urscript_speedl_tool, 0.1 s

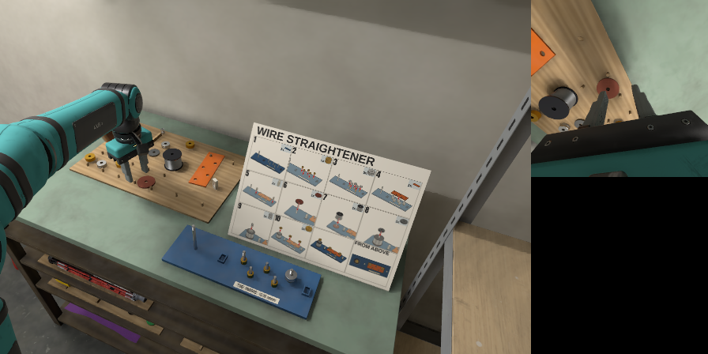R -313 690 763, 1 100 -1, -60 0 -80, 42. Camera 763, 4 67 74, 100 -7 0

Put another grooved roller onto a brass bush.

speedl(in_tool([-0.238, 0.011, 0.007, 0.00, 0.00, 0.00]), a=5)
rq_move(157)
